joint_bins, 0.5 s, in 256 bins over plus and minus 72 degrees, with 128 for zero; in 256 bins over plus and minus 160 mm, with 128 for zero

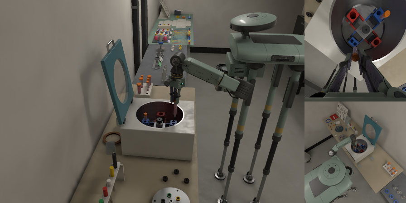R joints -101 109 64 106 63 107 -58, 533 282 291, 1 0 -100, 70 -72 1, 18. Torso joints 598. Base. Camera 501 1542 1036, 11 -85 -52, -99 -13 0

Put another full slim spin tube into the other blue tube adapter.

126 120 138 138 138 119 127 18 128 128 128 128
